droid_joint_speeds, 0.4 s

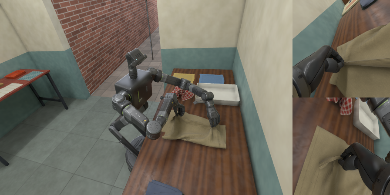R joints 78 13 -82 113 63 -79 14, 349 74 72, 11 -25 -96, 16 96 -23, 0, tips 16 47 121, 16 59 125, 3 54 124, -12 51 121, -28 53 109. L joints 62 31 -55 78 75 -52 -23, 617 91 57, 17 -16 -97, -56 80 -23, 0, tips 15 -47 122, 17 -57 126, 3 -53 124, -12 -49 121, -28 -51 109. Torso joints 251. Base. Camera 761 -824 986, -50 64 -58, 83 54 -13

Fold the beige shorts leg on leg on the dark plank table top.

[0.00, -0.42, -0.15, -0.33, -0.09, -0.07, 0.07, 1.00, 0.000, 0.000, 0.000, 0.000, 0.000, 0.000, 0.000, 0.000, 0.000, 0.000, 0.000, 0.000, 0.000, 0.000, 0.000, -0.16, 0.20, 0.07, 0.06, 0.29, 0.16, -0.25, 1.00, 0.000, 0.000, 0.000, 0.000, 0.000, 0.000, 0.000, 0.000, 0.000, 0.000, 0.000, 0.000, 0.000, 0.000, 0.000, 0.002, 0.000, 0.000, 0.000]
